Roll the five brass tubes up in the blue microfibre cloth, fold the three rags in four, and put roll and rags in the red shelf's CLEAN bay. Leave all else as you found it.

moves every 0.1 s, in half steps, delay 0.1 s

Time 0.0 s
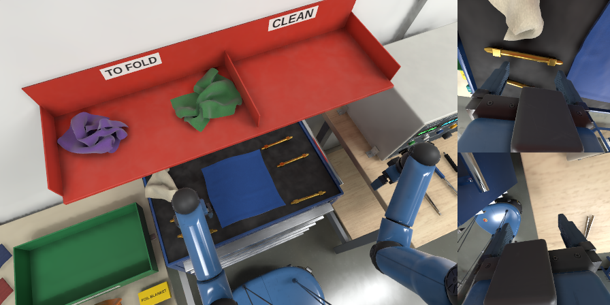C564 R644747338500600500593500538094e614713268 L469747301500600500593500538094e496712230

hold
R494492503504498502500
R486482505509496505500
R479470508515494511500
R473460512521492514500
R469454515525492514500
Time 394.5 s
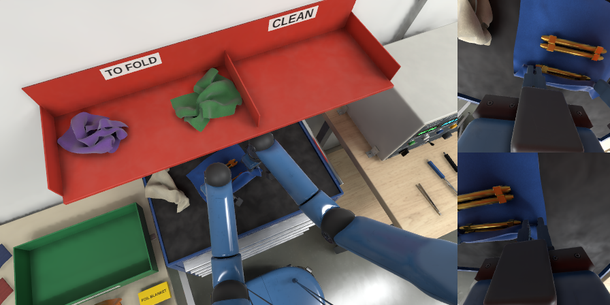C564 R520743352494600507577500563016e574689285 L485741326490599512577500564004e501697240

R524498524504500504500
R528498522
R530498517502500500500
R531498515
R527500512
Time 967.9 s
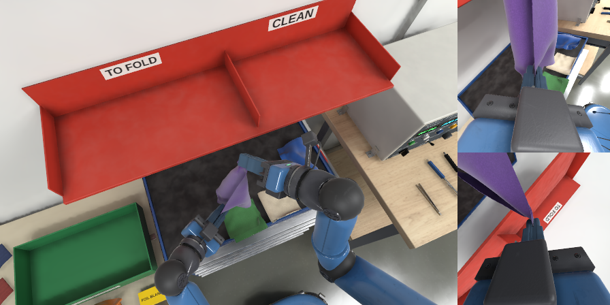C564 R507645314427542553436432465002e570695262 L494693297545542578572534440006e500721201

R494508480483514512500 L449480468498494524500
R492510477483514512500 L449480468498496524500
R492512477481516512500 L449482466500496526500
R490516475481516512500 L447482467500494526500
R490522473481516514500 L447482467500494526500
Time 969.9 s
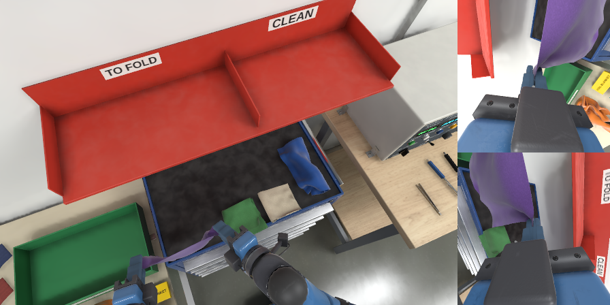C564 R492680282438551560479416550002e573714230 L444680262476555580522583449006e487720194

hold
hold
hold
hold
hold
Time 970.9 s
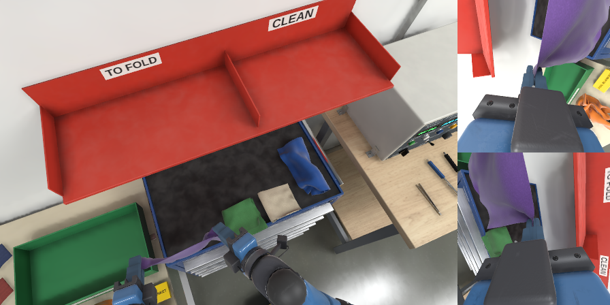C564 R492680282438551560480416550002e573714229 L443680262475555580521583449006e487720194

hold
hold
hold
hold
hold
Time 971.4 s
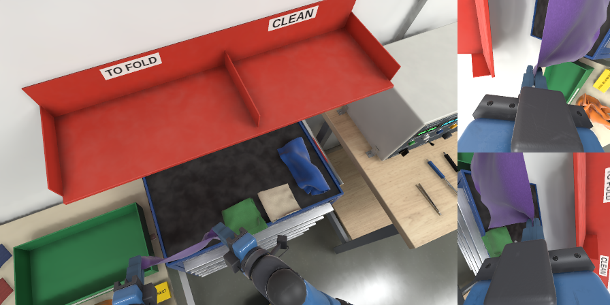C564 R492680282438551560480416550002e573714229 L443680262475555580521583449006e487720194

hold
hold
hold
hold
hold
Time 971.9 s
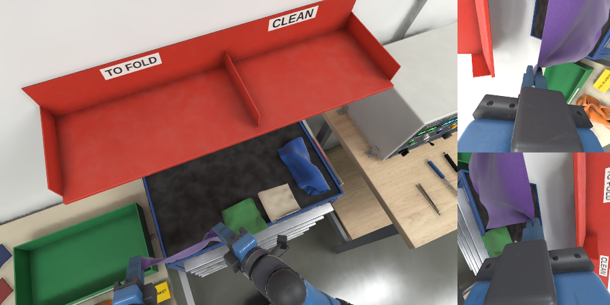C564 R492680282438551560480416550002e573714229 L443680262475555580521583449006e487720194

hold
hold
hold
hold
hold
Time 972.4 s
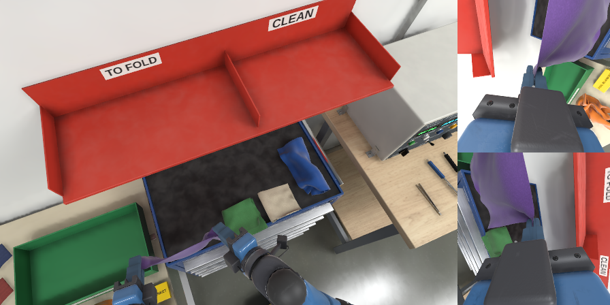C564 R492680282438551560480416550002e573714229 L443680262475555580521583449006e487720194

hold
hold
hold
hold
hold
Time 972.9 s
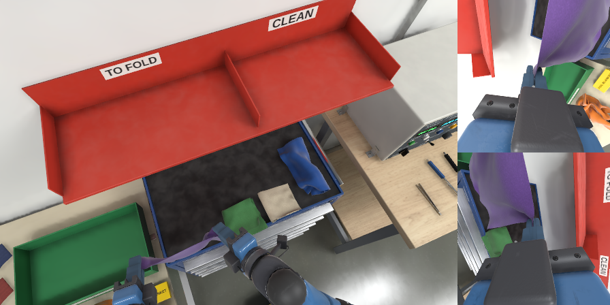C564 R492680282438551560480416550002e573714229 L443680262475555580521583449006e487720194

hold
R503506492 L503506490
R508512481 L508512481502500500500
R511518471 L511518471
R513522465 L515522465
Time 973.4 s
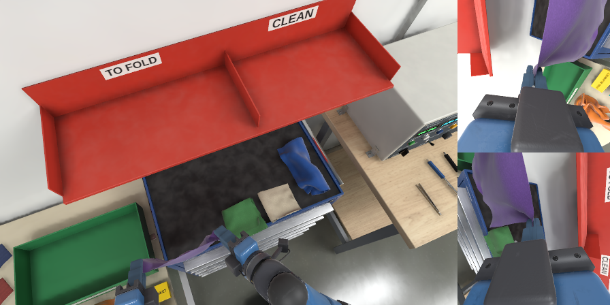C564 R493682279438551560480416550002e575716228 L444682259475554580521584450006e488721192

R513528469500502498500 L513530467
R512536475498502498500 L510536475498502500500
R507542485496500498500 L507542485496502500500
R503544494496500498500 L503544494496500498500
R499540506496500498500 L499540506496498498500
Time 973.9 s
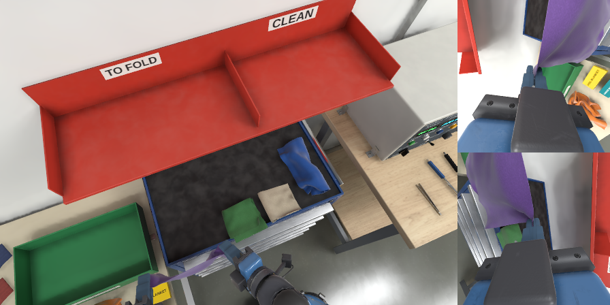C564 R496692273439553559479417552002e582720223 L447692252476556580521583448006e498726183

R494530519494500499500 L493530517494500499500
R489520531494500497500 L487520529494500499500
R483514540494500497500 L483514540494500497500
R482514542494500499500 L482514542494500497500
R484516542496500498500 L484518542
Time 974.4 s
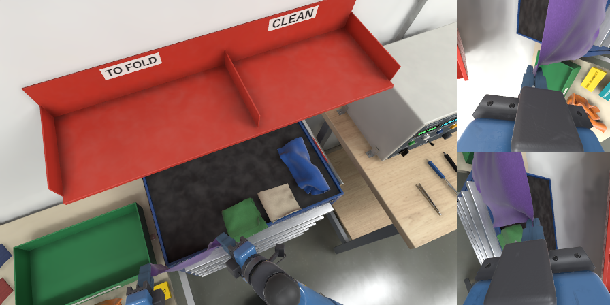C564 R493699280440557556477421556002e583720225 L444699260477560576523580444006e499726185

R485520537496500498500 L485520539496500500500
R487524535 L487522535
R487526535498500500500 L487524533498500498500
R487526533496500498500 L485526533498500498500
R487526535 L485528535498500498500
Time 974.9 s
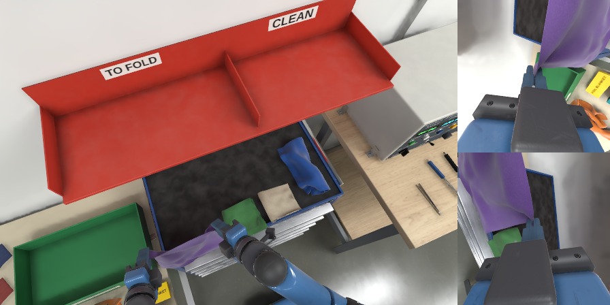C564 R489705291441560554476423559002e581718230 L440705270478563574524577441006e497724189

R485528535498500500500 L485528535496500498500
R487530535496500500500 L485528535
R487528535496500498500 L487528535498500500500
R487528535 L487528533498498500500
R487528533498500498500 L487528533498498498500
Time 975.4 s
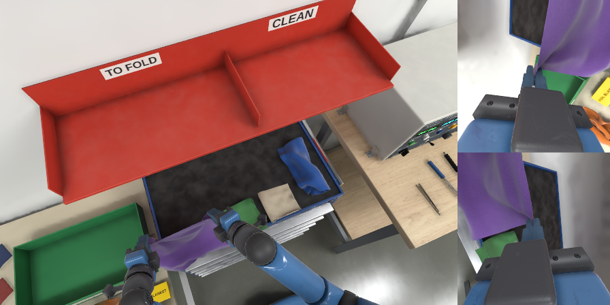C564 R485713301442562552475425561002e579716234 L436714281478566572525575439006e495723193

R487530531 L487530533498500498500
R489528531498500500500 L487530531496500500500
R490524527498500500500 L490524525
R494518519498500500500 L494518519
R497508508 L497508510500500500500
